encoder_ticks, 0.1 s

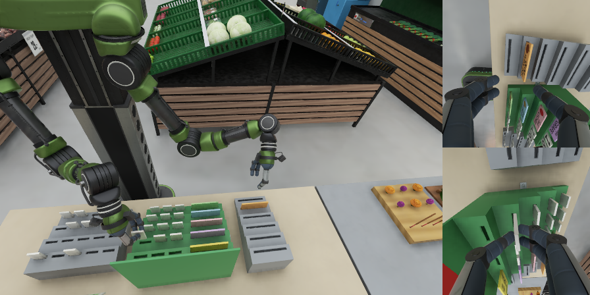R joints -50 26 97 -21 -86 -131, 477 232 1034, 0 26 -97, -100 -2 -1, 2, tips 0 -8 145, 12 10 146, -12 11 146. L joints 80 24 97 54 -107 129, 279 682 1017, 17 -17 -97, 99 5 17, 56, tips 0 37 145, 12 -36 147, -12 -35 146. Torso joints 671. Base. Camera 763 442 1730, -68 11 -72, 10 99 5
1474,2349,3152,1804,1072,557,2,0,-8,145,12,10,146,-12,11,146,2955,2318,3146,2658,834,3512,56,0,37,145,12,-36,147,-12,-35,146,671,0,0,2048

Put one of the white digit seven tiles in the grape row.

1470,2359,3117,1802,1095,571,0,0,-1,141,12,4,144,-12,5,144,2956,2317,3148,2658,834,3512,56,0,37,145,12,-36,147,-12,-36,146,671,0,0,2048
